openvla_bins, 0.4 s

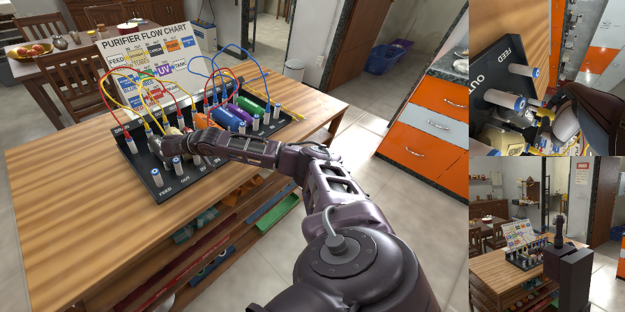R -202 -26 702, -32 -13 94, -93 22 -28, 2, tips 13 28 90, 15 48 91, 6 38 53, -9 36 47, -18 35 42. Base. Head -41 46. Camera 609, 0 -70 -72

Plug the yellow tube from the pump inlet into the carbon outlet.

128 128 129 128 128 128 0 128 128 128 128 128 128 128 128 128 128 128 128 128 128 128 128 128 128 128 128
